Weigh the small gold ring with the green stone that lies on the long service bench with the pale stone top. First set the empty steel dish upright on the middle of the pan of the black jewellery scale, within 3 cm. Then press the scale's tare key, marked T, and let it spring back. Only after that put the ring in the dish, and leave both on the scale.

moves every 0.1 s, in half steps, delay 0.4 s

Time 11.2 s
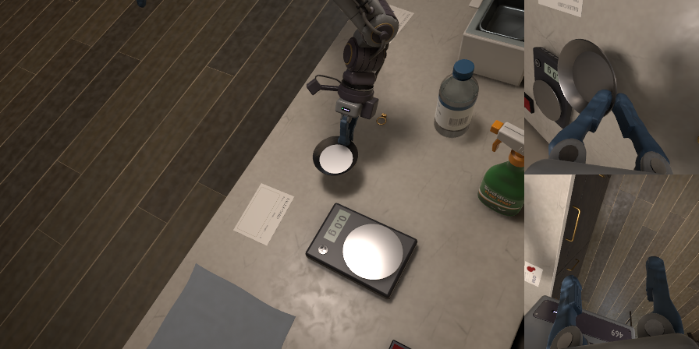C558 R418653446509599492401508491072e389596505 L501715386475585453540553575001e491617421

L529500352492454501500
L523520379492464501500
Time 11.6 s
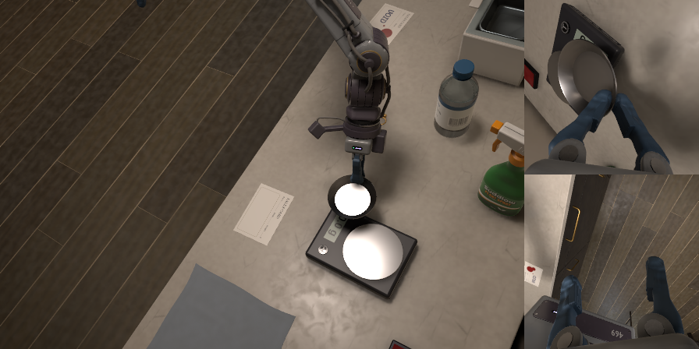C558 R418653446509599492401508491072e389596505 L506714362487585449521553582001e488621419

L507544477
L504530492
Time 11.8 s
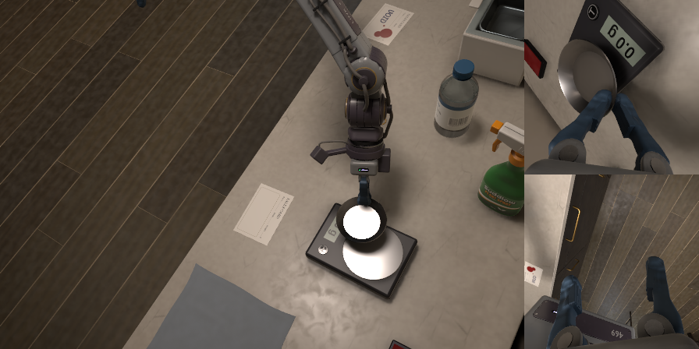C558 R418653446509599492401508491072e389596505 L508714350493584446511554583001e489625416

hold
hold
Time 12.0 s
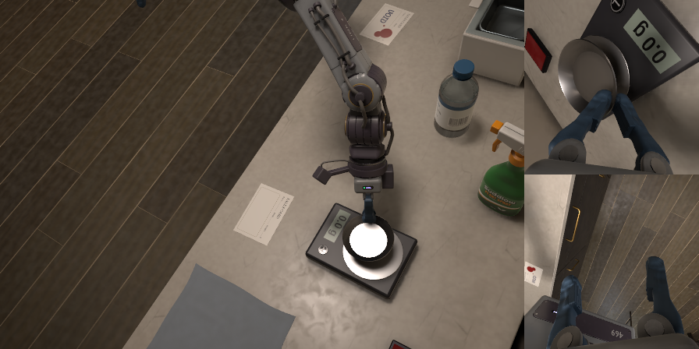C558 R418653446509599492401508491072e389596505 L509717343496583444505556583001e490630414

hold
hold
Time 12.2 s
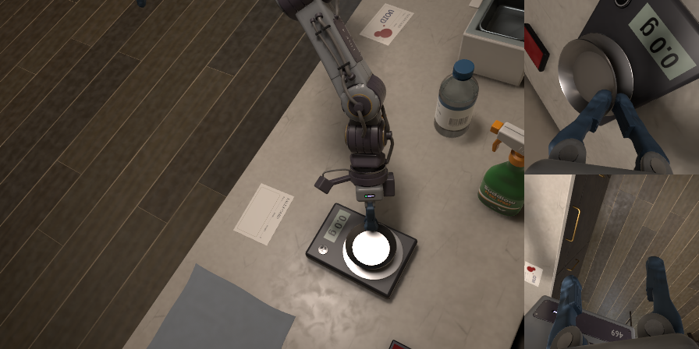C558 R418653446509599492401508491072e389596505 L510720342498582443503557582001e491634413

L500502500500500500510
L500500500500500500505
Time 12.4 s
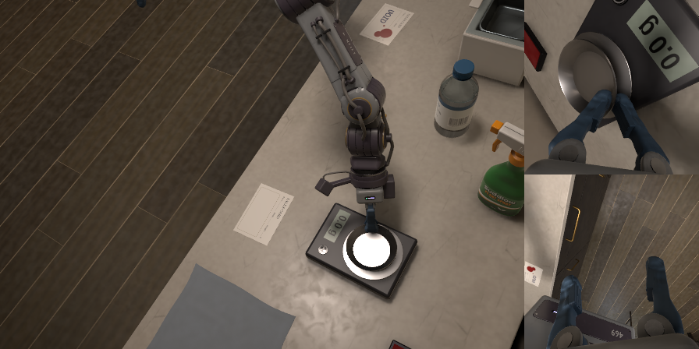C558 R418653446509599493401508491072e389596505 L510722342498582443503557582001e491635412

hold
hold
L499498503
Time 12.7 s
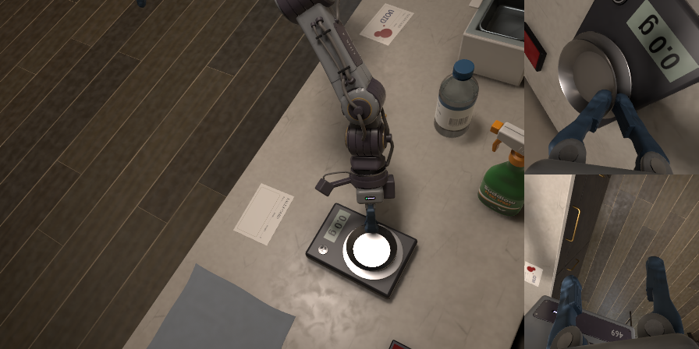C558 R418653446509599493401508491072e389596505 L510722342498582443503557582001e491635412

L494478508
L483458512501498502489
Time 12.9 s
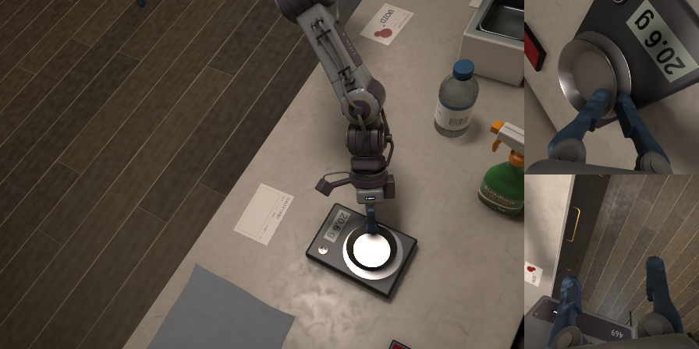C558 R418653446509599493401508491072e389596505 L510722342498582443503557582010e491635412

L450456495504496505500
L417466472505492509500
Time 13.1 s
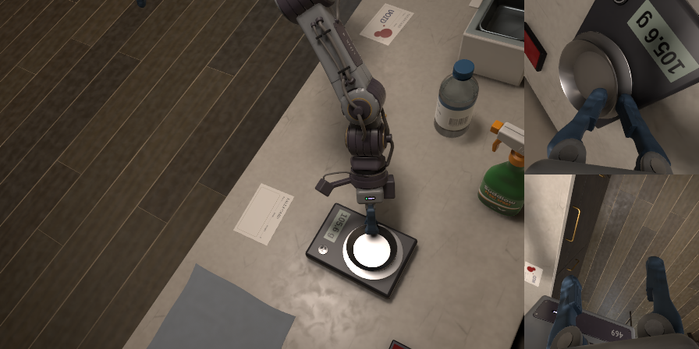C558 R418653446509599493401508491072e389596505 L510722342498582443503557582011e491635412

L390482452506492513500
L379494445506490513500
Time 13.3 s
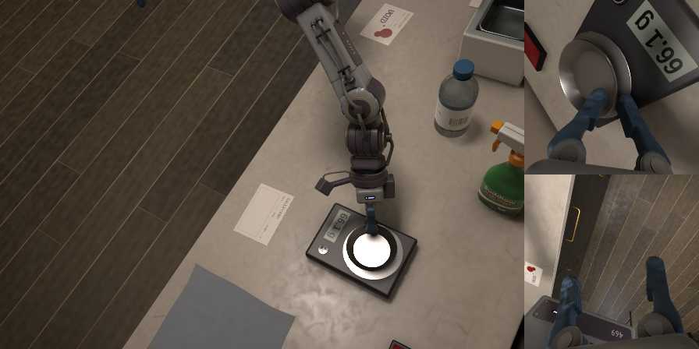C558 R418653446509599493401508491072e389596505 L510721342498582443503557582011e490635412

L393500451506492513500
L415502460503492510500
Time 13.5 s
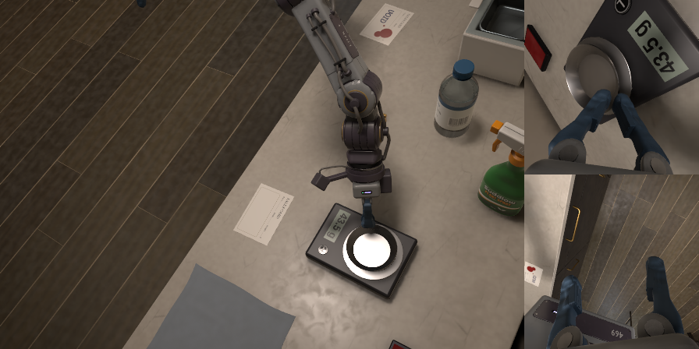C558 R419653446509599493401508491072e389596505 L507717343498582443502557582000e489631414

L446502476
hold
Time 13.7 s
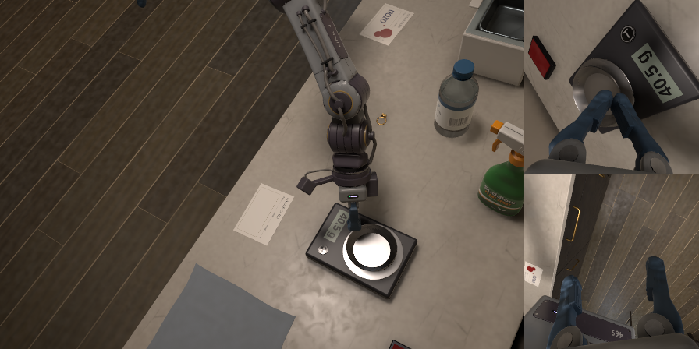C558 R418653446509599493401508491072e389596505 L499715339497583445498555583000e486631414

L488500496501500502500
hold
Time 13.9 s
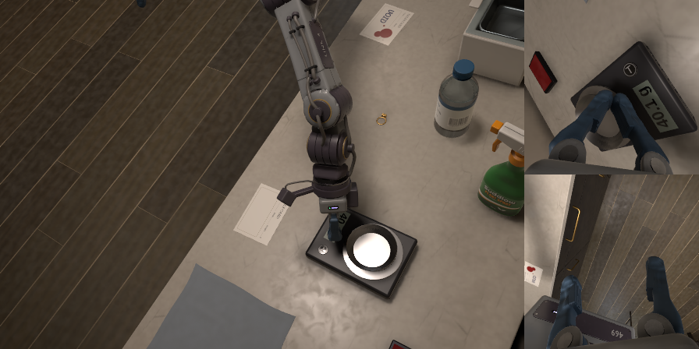C558 R418653446509599493401508491072e389596505 L490715335495584446495553584000e484634414

hold
hold
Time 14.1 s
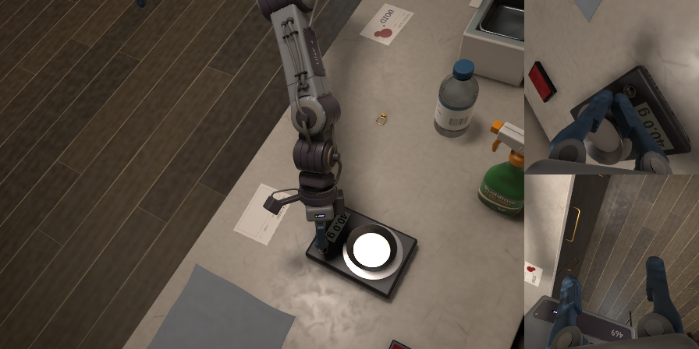C558 R418653446509599492401508491072e389596505 L485715333494584447492553585000e483636413

L506516500
L513532500
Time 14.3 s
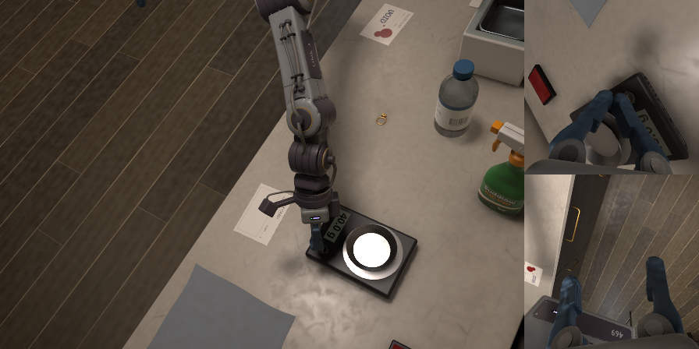C558 R418653446509599493401508491072e389596505 L483716332494584447491553585000e483637413

L513546500
L511548501
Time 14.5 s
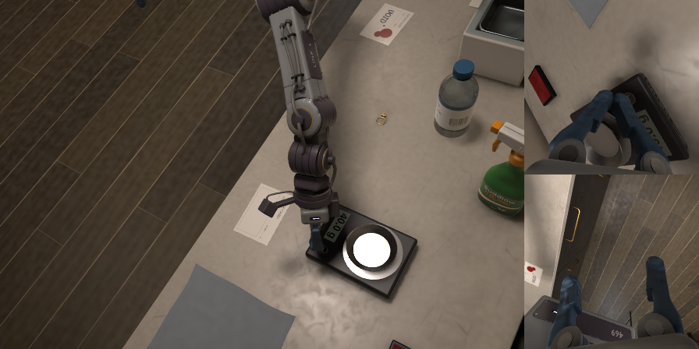C558 R418653446509599493401508491072e389596505 L483715332494585447491552585000e483637413

L506544500
L503534501
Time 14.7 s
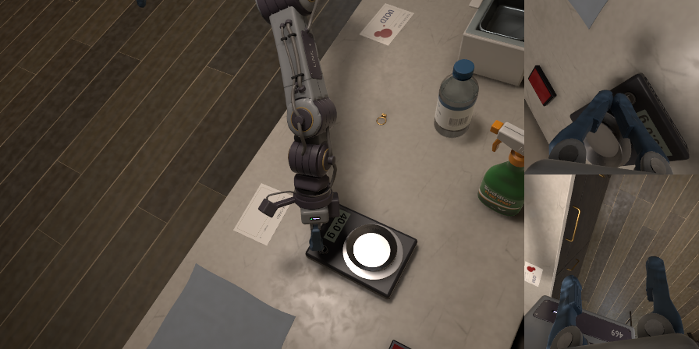C558 R418653446509599493401508491072e389596505 L483716332494585447491552585000e483637413

L500522500
hold
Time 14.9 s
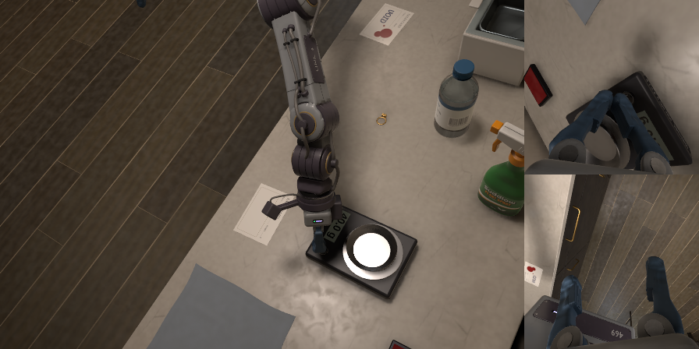C558 R418653446509599493401508491072e389596505 L485719332494585447492552585000e484639412

hold
hold
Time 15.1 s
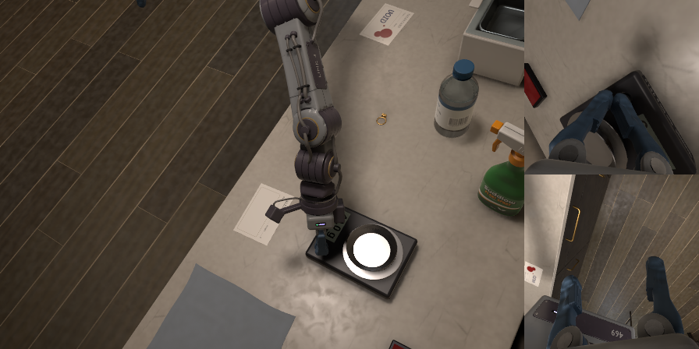C558 R418653446509599493401508491072e389596505 L485723332494585447491552585000e484642412

L500480500501496504500
L502454506502492508526
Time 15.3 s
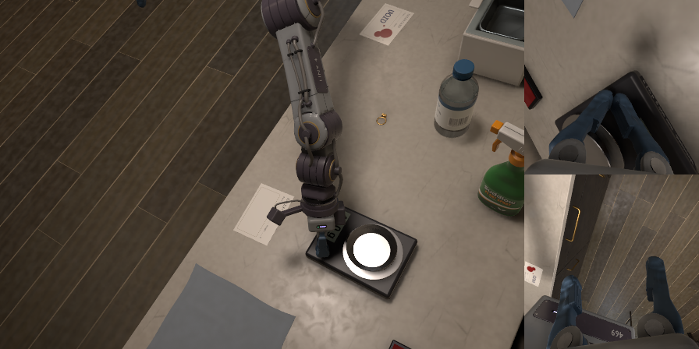C558 R418653446509599493401508491072e389596505 L485725332494584447491553585000e484644411

L514428529506480517500
L527418556508472525500
L544438595512464530500
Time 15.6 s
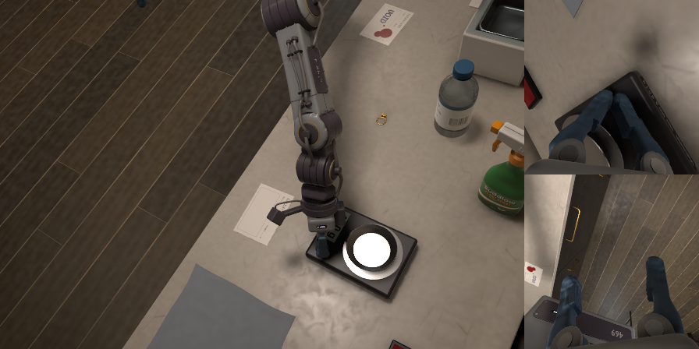C558 R419653446509599492401508491072e389596505 L485725332494584447491553585000e484644411

L558464626514462529500
L566488644514462531500
